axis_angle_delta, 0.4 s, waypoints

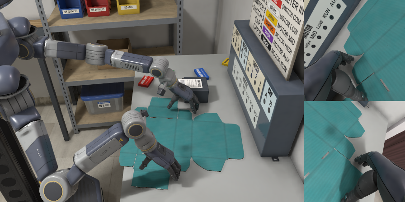R 495 -390 834, -20 7 -98, 92 -32 -21, 96, tips 15 -12 123, 21 106 124, 4 106 125, -13 107 122, -28 104 102. L 692 -88 826, -1 16 -99, -89 45 9, 96, tips 15 12 123, 21 -106 124, 4 -106 125, -13 -107 122, -28 -104 102. Base. Camera 340 -991 1614, 18 77 -61, 96 -26 -4

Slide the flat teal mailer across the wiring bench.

right position: 0.0 0.1 0.1; thumb: 0.0 0.0 0.0
left position: -0.1 0.1 0.1
base: 0.0 0.0 0.0
